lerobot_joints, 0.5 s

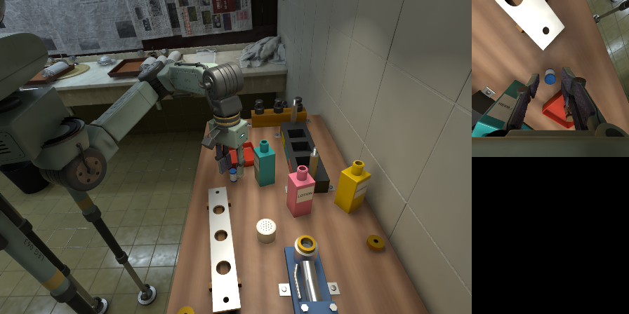R joints -57 104 70 117 -112 -100 -107, 623 -32 45, 0 0 -100, -67 74 0, 40. Torso joints 577. Camera 570 -562 482, 10 79 -60, 98 -18 -8
{"j1.pos": -56.8, "j2.pos": 104.1, "j3.pos": 70.5, "j4.pos": 117.1, "j5.pos": -111.8, "j6.pos": -100.4, "j7.pos": -106.6, "grip.pos": 34, "t1.pos": 576.9}

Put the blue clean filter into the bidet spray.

{"j1.pos": -56.8, "j2.pos": 103.6, "j3.pos": 71.2, "j4.pos": 117.7, "j5.pos": -111.0, "j6.pos": -99.9, "j7.pos": -106.8, "grip.pos": 14, "t1.pos": 576.9}
